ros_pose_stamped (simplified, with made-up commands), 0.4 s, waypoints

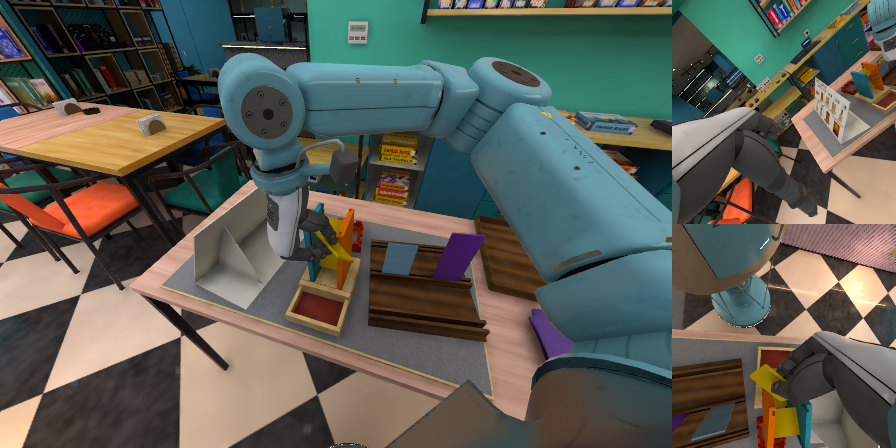R 390 -145 1046, 8 -69 -72, -6 72 -69, 1, tips 15 39 124, 20 54 125, 5 55 125. L 540 412 1304, 4 -10 -99, -70 71 -10, 96, tips 15 12 123, 21 -106 124, 4 -106 125. Base. Head -28 42. Camera 164 -39 1314, 66 -35 -67, -47 -88 0
right_pose: {position: {x: 0.3900, y: -0.1446, z: 1.0460}, orientation: {x: -0.041, y: 0.927, z: -0.371, w: 0.025}}
right_gripper: {position: 0.0006}
right_thumb: {thumb_x: 0.0146, thumb_y: 0.0388, thumb_z: 0.1239}
right_index: {index_x: 0.0205, index_y: 0.0539, index_z: 0.1254}
right_middle: {middle_x: 0.0046, middle_y: 0.0549, middle_z: 0.1253}
left_pose: {position: {x: 0.5398, y: 0.4124, z: 1.3041}, orientation: {x: -0.380, y: 0.923, z: -0.055, w: 0.000}}
left_gripper: {position: 0.0960}
left_thumb: {thumb_x: 0.0152, thumb_y: 0.0120, thumb_z: 0.1231}
left_index: {index_x: 0.0212, index_y: -0.1057, index_z: 0.1242}
left_middle: {middle_x: 0.0041, middle_y: -0.1062, middle_z: 0.1253}
base: {forward: 0.0000, left: 0.0000, turn_left: 0.000}
head: {pan: -0.489, tilt: 0.734}

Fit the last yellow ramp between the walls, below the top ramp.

right_pose: {position: {x: 0.3955, y: -0.1215, z: 1.0251}, orientation: {x: -0.181, y: 0.896, z: -0.395, w: 0.091}}
right_gripper: {position: 0.0000}
right_thumb: {thumb_x: 0.0166, thumb_y: 0.0472, thumb_z: 0.1212}
right_index: {index_x: 0.0200, index_y: 0.0464, index_z: 0.1226}
right_middle: {middle_x: 0.0047, middle_y: 0.0510, middle_z: 0.1234}
left_pose: {position: {x: 0.5395, y: 0.4127, z: 1.3038}, orientation: {x: -0.380, y: 0.923, z: -0.055, w: 0.000}}
